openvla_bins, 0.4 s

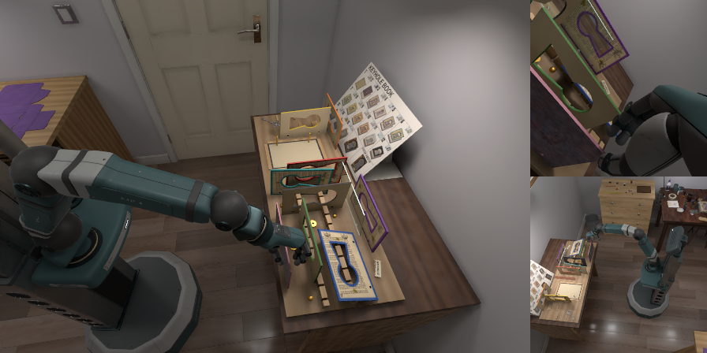R 58 204 640, 9 80 60, 99 -14 5, 22, tips 15 29 124, 23 65 126, 6 65 125. Base. Camera 811, -2 -63 -77

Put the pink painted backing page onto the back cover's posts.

129 142 147 128 128 128 59 128 128 128 128 128 128 128 128 128 128 128 128
